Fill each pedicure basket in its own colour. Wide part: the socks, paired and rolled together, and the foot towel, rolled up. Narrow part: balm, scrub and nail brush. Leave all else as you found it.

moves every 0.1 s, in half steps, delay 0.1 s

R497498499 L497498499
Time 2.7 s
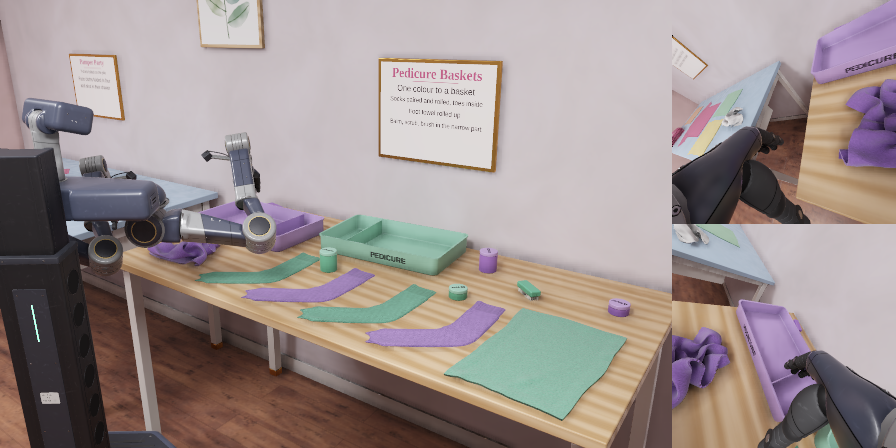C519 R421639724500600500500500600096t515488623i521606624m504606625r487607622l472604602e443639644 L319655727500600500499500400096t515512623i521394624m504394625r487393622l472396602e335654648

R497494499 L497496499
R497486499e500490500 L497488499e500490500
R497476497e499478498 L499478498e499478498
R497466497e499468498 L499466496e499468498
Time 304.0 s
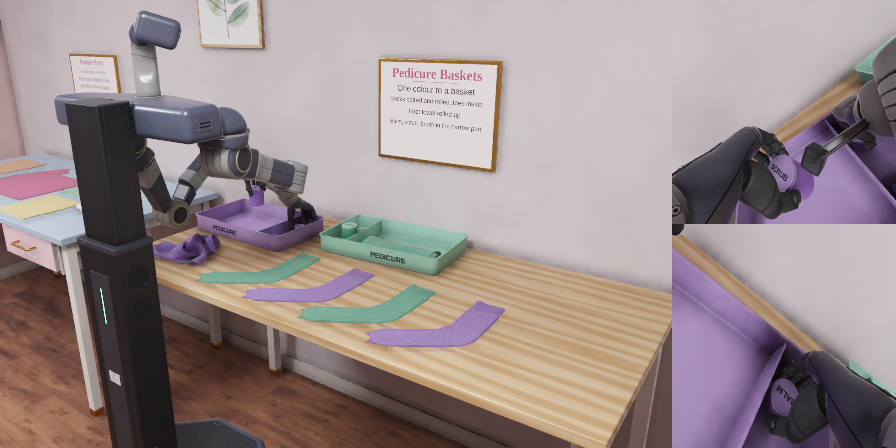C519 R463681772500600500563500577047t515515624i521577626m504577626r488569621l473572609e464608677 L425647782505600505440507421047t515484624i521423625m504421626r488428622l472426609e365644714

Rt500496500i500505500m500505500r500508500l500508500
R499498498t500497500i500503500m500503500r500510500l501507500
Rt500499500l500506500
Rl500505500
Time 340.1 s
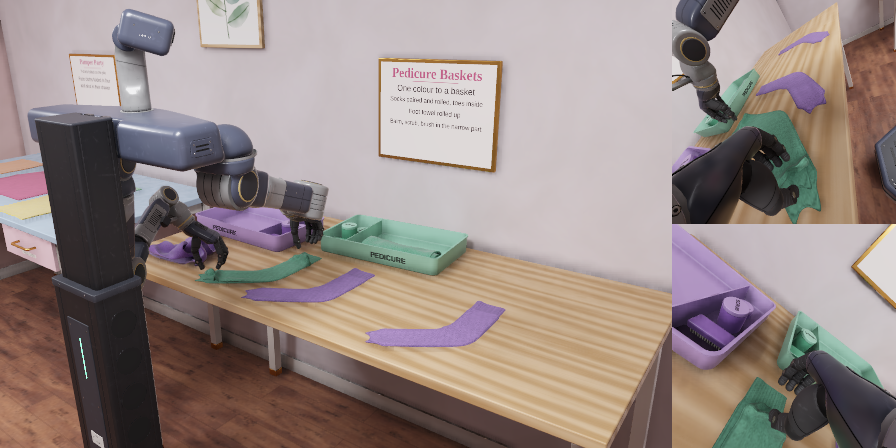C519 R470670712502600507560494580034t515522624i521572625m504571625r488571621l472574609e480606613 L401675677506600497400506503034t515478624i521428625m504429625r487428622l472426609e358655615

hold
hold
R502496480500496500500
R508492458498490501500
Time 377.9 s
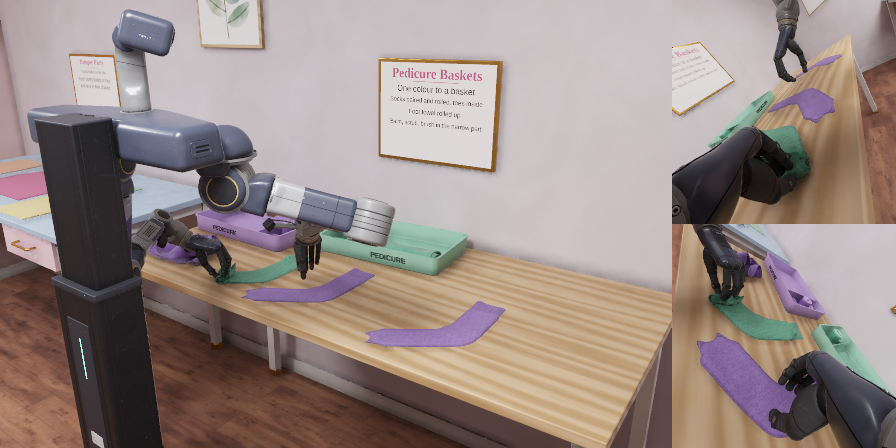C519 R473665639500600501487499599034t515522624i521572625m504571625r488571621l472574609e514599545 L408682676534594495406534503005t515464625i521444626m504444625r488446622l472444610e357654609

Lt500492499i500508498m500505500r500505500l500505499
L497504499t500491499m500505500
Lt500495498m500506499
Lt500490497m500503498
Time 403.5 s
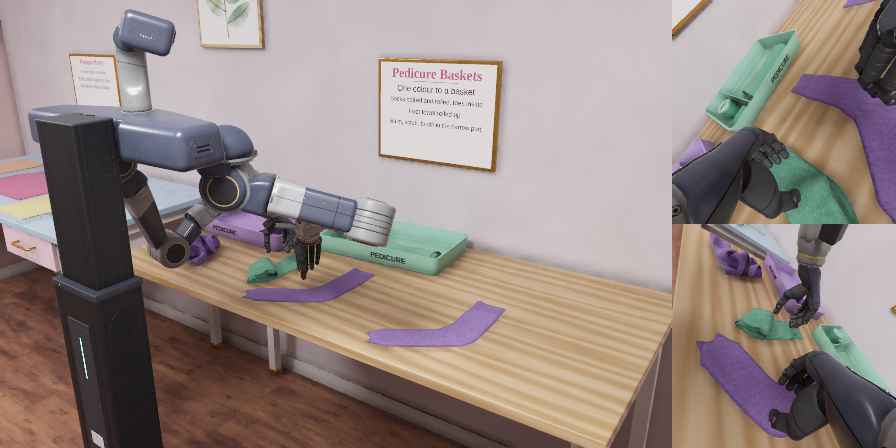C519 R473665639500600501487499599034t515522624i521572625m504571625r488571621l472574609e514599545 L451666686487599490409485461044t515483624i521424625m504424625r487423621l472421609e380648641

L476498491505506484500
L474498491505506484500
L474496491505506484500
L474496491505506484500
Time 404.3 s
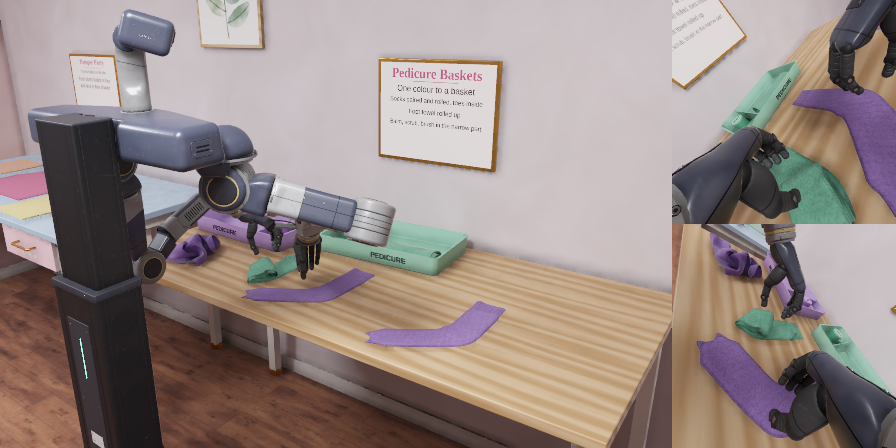C519 R473665639500600500487499599034t515522624i521572625m504571625r488571621l472574609e514599545 L442665682511599499405510469044t515483624i521424625m504424625r487423621l472421609e366654627

L474498491505506484500
L477498493504506486500
L481498493503504489500
L486498494503504491500
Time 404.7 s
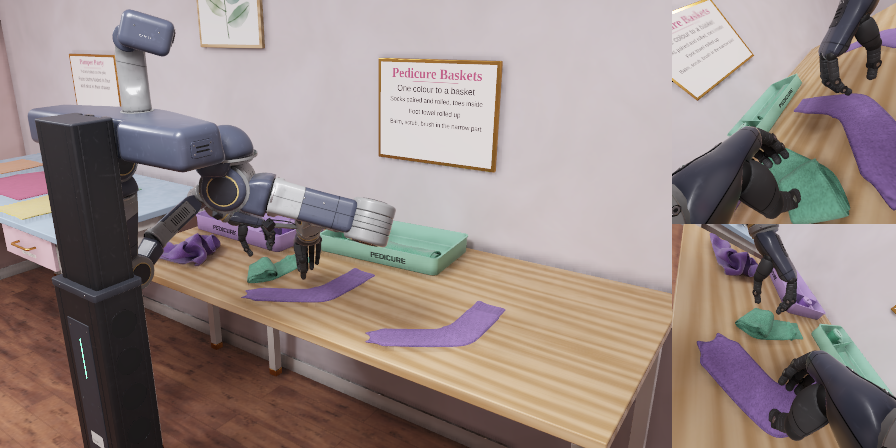C519 R473665639500600501487499599034t515522624i521572625m504571625r488571621l472574609e514599545 L438665681523597502406523474044t515483624i521424625m504424625r487423621l472421609e360655620

L490500495502502493500
L493500498
hold
hold
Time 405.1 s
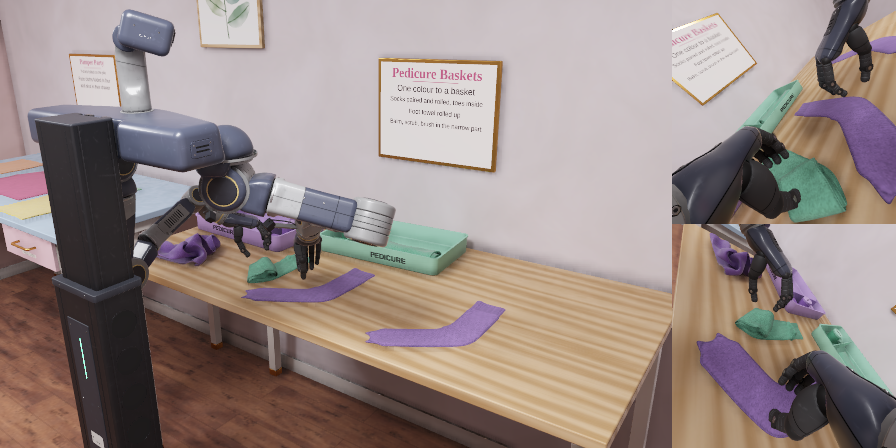C519 R473665639500600500487499599034t515522624i521572625m504571625r488571621l472574609e514599545 L436664680528596503407528476044t515483624i521424625m504424625r487423621l472421609e358655617

hold
L502502499499500503500t500501500i500499500m500499500r500499500l500499500
L505506503498500507500
L509510503497500511500
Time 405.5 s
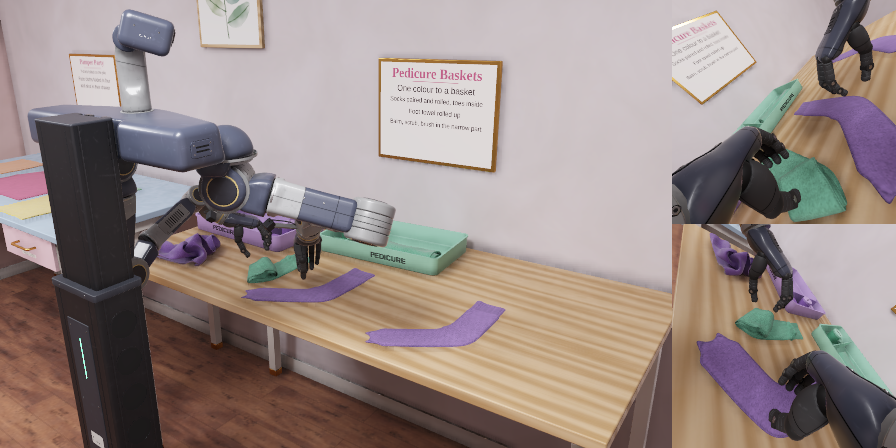C519 R473665639500600501487499599034t515522624i521572625m504571625r488571621l472574609e514599545 L436665680526596503407526476045t515483624i521423625m504423625r487422621l472421609e359655617

L514512504498498513500
L514512504496498514500
L514512504496498514500
L514512504497498516500
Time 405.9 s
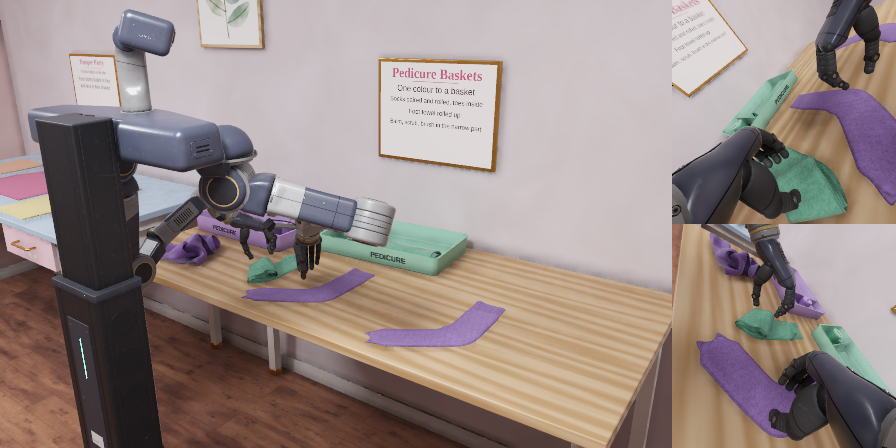C519 R473665639500600500487499599034t515522624i521572625m504571625r488571621l472574609e514599545 L439668681516599500405516474046t515483624i521423625m504423625r487422621l472420609e362655622

L514512504497498516500
L514512504496498514500
L512516505496498514500
L509526503497498511500
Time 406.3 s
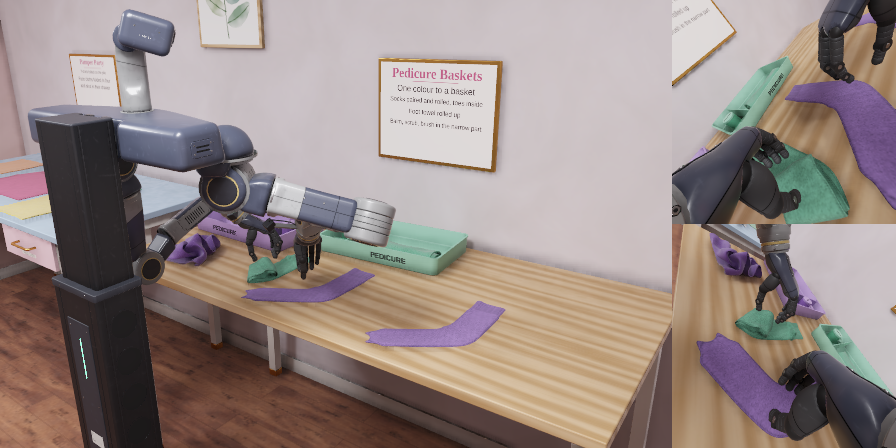C519 R473665639500600500487499599034t515522624i521572625m504571625r488571621l472574609e514599545 L442671682505600497404504472046t515484624i521423625m504423625r487422621l472420609e366654628

L507534502499498509500
L503536501500498506500
L500532500
L499524498499500503500
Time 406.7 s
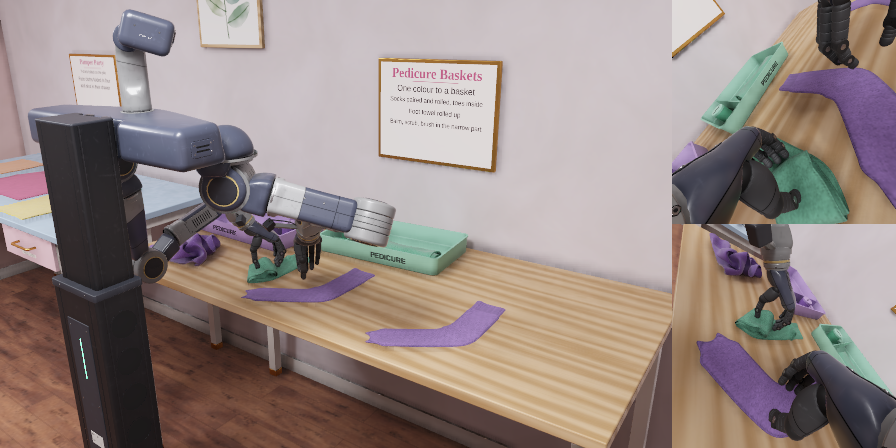C519 R473665639500600501487499599034t515522624i521572625m504571625r488571621l472574609e514599545 L443678683498600496404497471046t515484624i521423625m504423625r487422621l472420609e368654629

L499516498
L498508501
hold
hold
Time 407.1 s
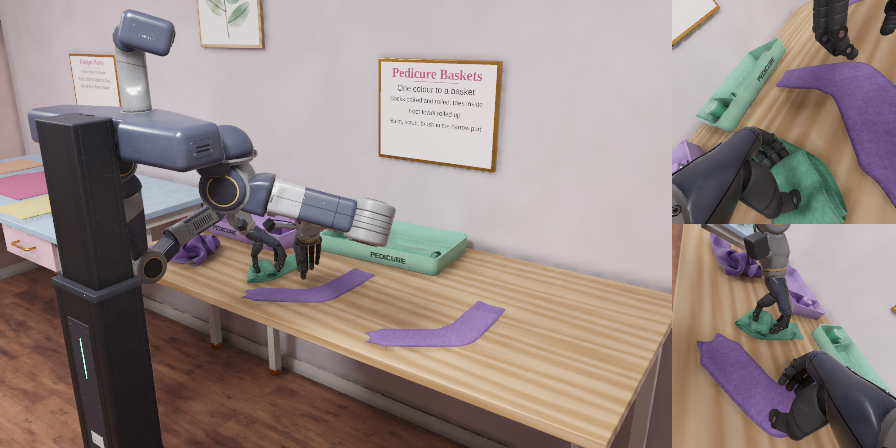C519 R473665639500600501487499599034t515522624i521572625m504571625r488571621l472574609e514599545 L444681683497600496404496471046t515484624i521423625m504423625r487422621l472420609e367654629

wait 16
Lt500495500i500505500m500505500r500505500l500504500
L497500499500498500500
Lt500495500i500505500m500505500r500505500l500504500
Lt500495500i500505500m500505500r500505500l500505500
L499500498501500502500i500505500m500505500r500505500l500505500
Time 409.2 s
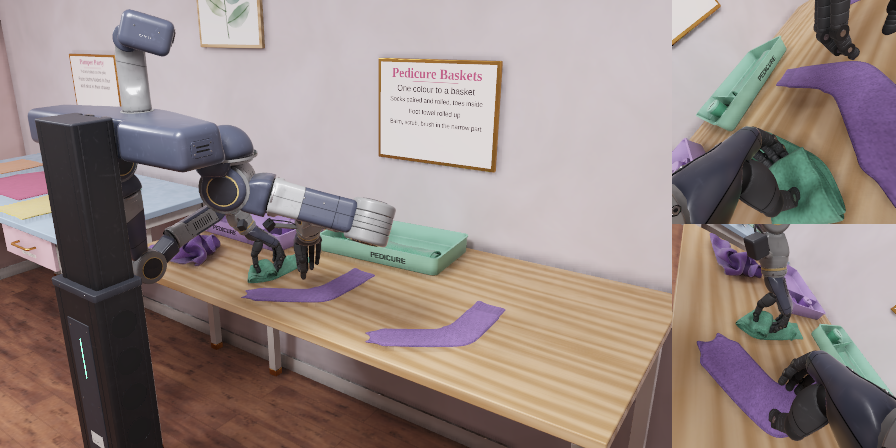C519 R473665639500600501487499599034t515522624i521572625m504571625r488571621l472574609e514599545 L443681683497600495405496470038t515480624i521427625m504427625r487427621l472424609e367654629

L497500499t500495500i500505500m500505500r500505500l500505500
Lt500495500i500505500m500505500r500505500l500505500
L497500499498500501500t500495500i500505500m500505500r500505500l500505500
Lt500494500i500505500m500505500r500505500l501505500
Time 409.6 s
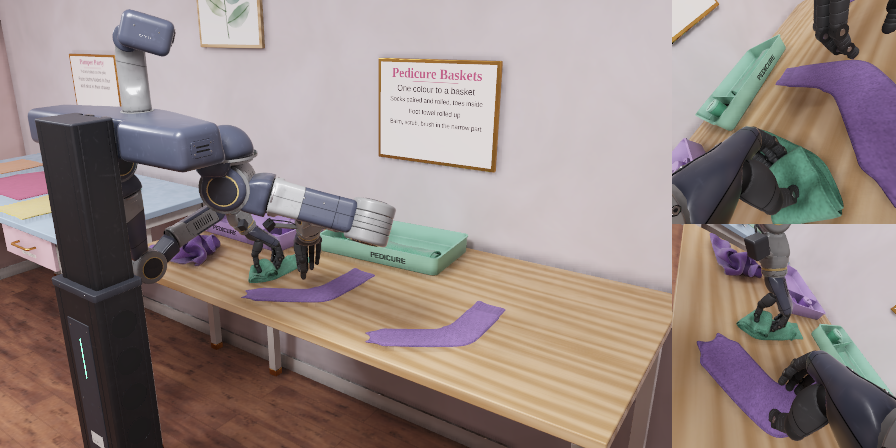C519 R473665639500600501487499599034t515522624i521572625m504571625r488571621l472574609e514599545 L443681683496600496405495470029t515477625i521433625m504433625r487433621l472430609e368654629

L497500499t500494500i500505500m500505500r500505500l501506500
L497500499501500502500t500493500i500505500m500505500r500505500l500506500
Lt500493500i500505500m500505500r500505500l500505500
Lt500492499i500506500m500505500r500505500l500506500
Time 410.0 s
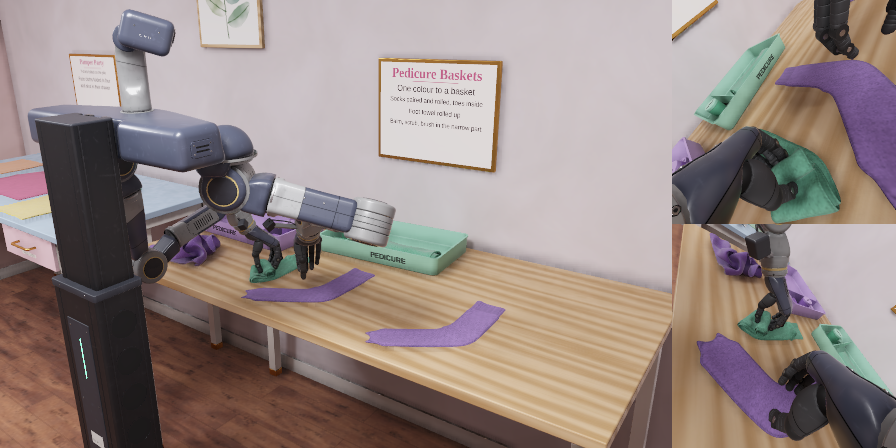C519 R473665639500600501487499599034t515522624i521572625m504571625r488571621l472574609e514599545 L443681683495600495405493470019t515473625i521439626m504439626r487439622l473437609e368653629

Lt500492499i500506500m500506500r500505500l500506500
Lt501491499i500506500m500506500r500505500l500506500
Lt501497499i500507499m500506499r500505500l500506500
Li500508499m500507499r500506500l500506500
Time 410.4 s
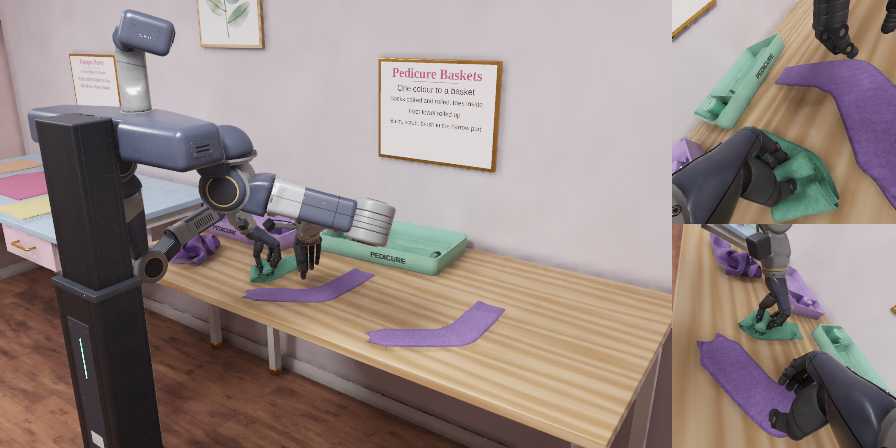C519 R473665639500600501487499599034t515522624i521572625m504571625r488571621l472574609e514599545 L443681682494600495405493470010t514469625i522444626m504444626r487444622l472444610e368653629

Li499508498m500507499r500506500l500505500
Li499507498m500507499r500506500
Lt501490498i499504498m501502498
Lt501481495i499508497m501503497
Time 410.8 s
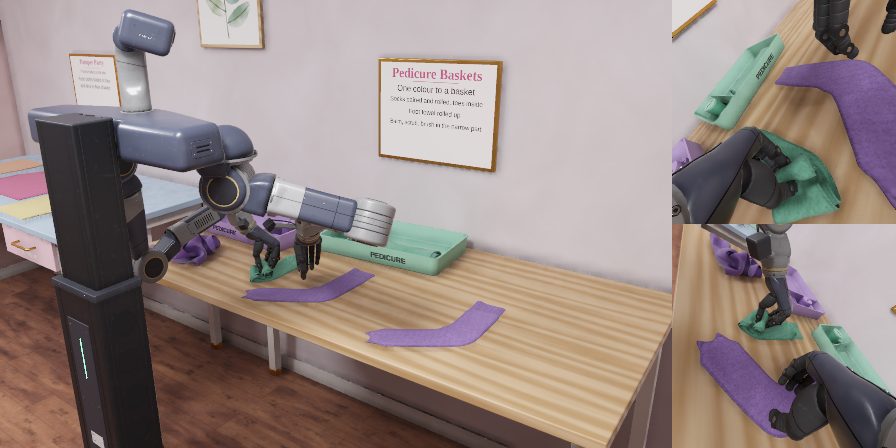C519 R473665639500600500487499599034t515522624i521572625m504571625r488571621l472574609e514599545 L443681683494600495405493470008t515472625i521449626m503449626r487451622l472450610e368653629

Lt502473492i499511496m501505497
Lt503473491i499512495m500506497
hold
Li498513494m501507496
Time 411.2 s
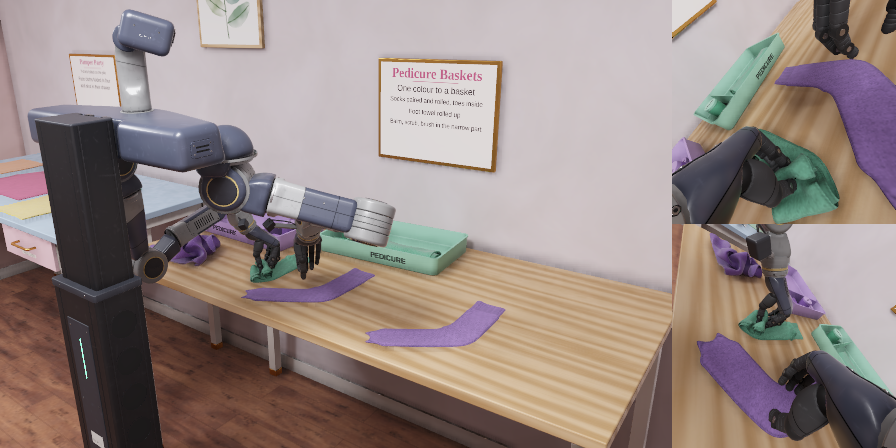C519 R473665639500600501487499599034t515522624i521572625m504571625r488571621l472574609e514599545 L443681683494600495405493470005t515469625i522449626m504449626r487453622l472451610e368653629

Li497513495
Lm501507497
hold
hold
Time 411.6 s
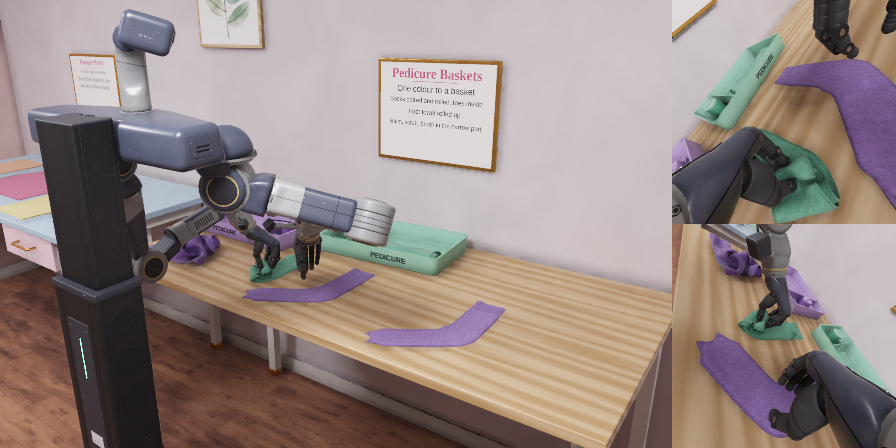C519 R473665639500600501487499599034t515522624i521572625m504571625r488571621l472574609e514599545 L443681683494600495405493470005t515469625i522449626m505449626r487453622l472451610e368653629

Lt503474491m500508497
hold
hold
Li499513495
Lt503473491
hold
Lm501508496
hold
Li498514495
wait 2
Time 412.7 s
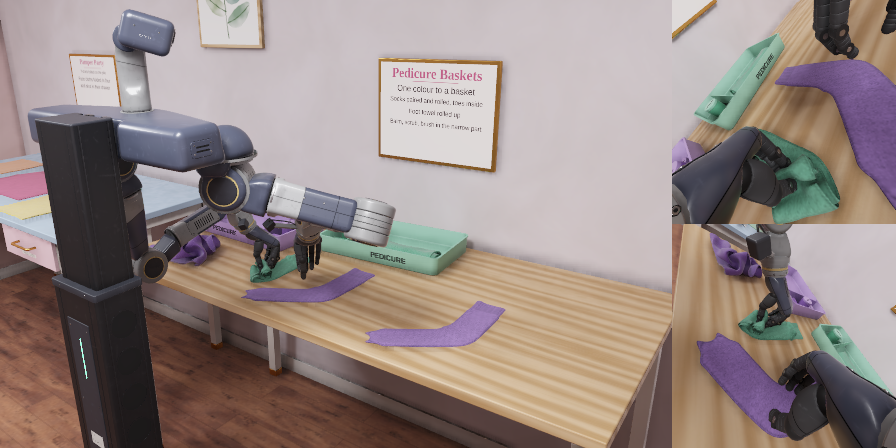C519 R473665639500600501487499599034t515522624i521572625m504571625r488571621l472574609e514599545 L443681683494600495405493470005t515469626i524450626m504449626r487453622l472451610e368653629

hold
hold
Li494512495
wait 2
Li499514494
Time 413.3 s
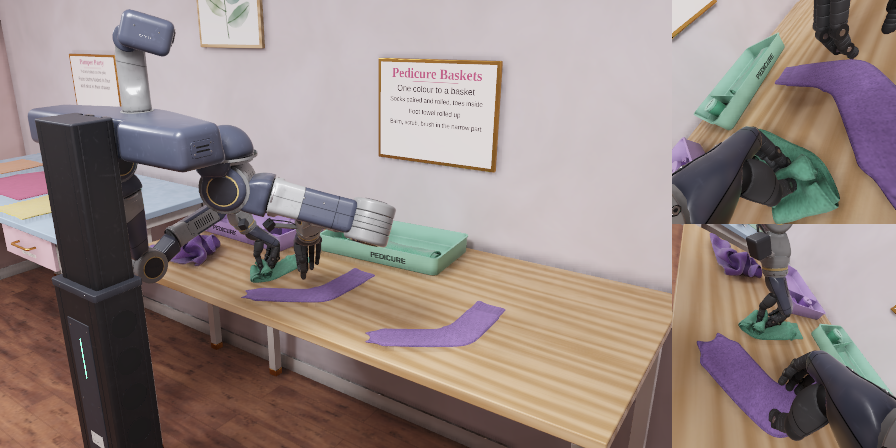C519 R473665639500600501487499599034t515522624i521572625m504571625r488571621l472574609e514599545 L443681683494600495405493470005t514469625i520449626m504449626r487453622l472451610e368653629

Lt503473491
hold
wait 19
L498500501499498503500
hold
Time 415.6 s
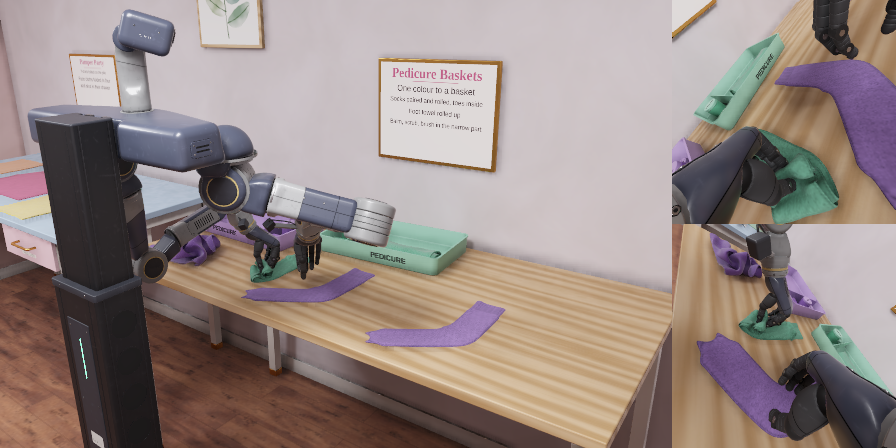C519 R473665639500600501487499599034t515522624i521572625m504571625r488571621l472574609e514599545 L443681682494600495405493470005t514468626i518449626m504449626r487453622l472451610e368653629

L498498501498500507500
L498496501497500509500
L500494500497500509500
L499494498497500509500
